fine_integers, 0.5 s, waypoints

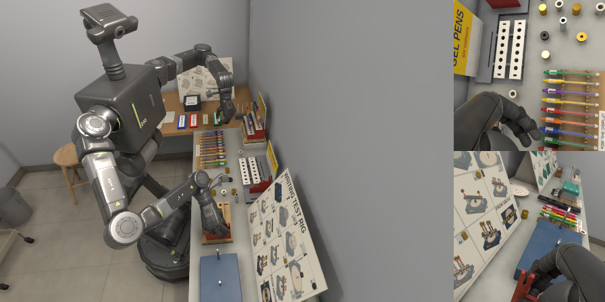R 441 -241 90, 39 6 -92, 34 -94 8, 1, tips 15 38 124, 24 55 125, 6 53 126, -10 42 56, -22 42 51. L 273 289 223, -53 26 -80, -69 42 59, 12, tips 15 -33 124, 24 -60 126, 6 -60 125, -9 -40 66, -21 -39 60. Base. Camera 599 -689 928, -21 71 -67, 97 25 -4
44136,-24115,9038,30178,5477,6343,94,1548,3804,12436,2387,5452,12520,614,5344,12569,-997,4231,5609,-2200,4216,5101,27289,28892,22262,13329,-23387,-7367,1154,1478,-3319,12393,2391,-5962,12576,623,-5986,12546,-949,-4011,6637,-2087,-3873,6000,0,0,0

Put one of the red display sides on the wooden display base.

44190,-24063,8470,30181,5471,6343,19,1448,4603,12136,2263,5154,12359,614,4844,12269,-1003,4290,5605,-2166,4217,5087,27312,28906,22250,13330,-23386,-7370,1187,1473,-3320,12390,2389,-5964,12575,622,-5950,12550,-955,-3986,6609,-2116,-3918,5920,-15,-7,-1
